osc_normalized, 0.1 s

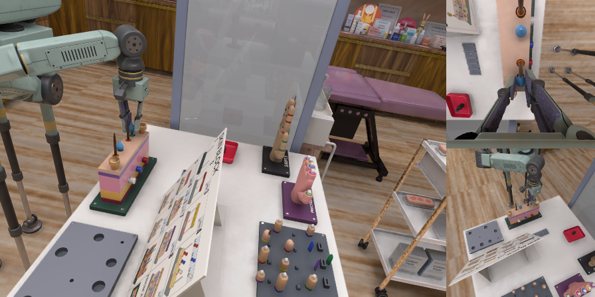R 602 -83 166, 0 0 -100, -100 -9 0, 17. Camera 986 -801 622, -12 84 -53, 96 23 14

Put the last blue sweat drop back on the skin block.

[-0.001, -0.001, -0.011, 0.000, 0.000, 0.000, 0.78]
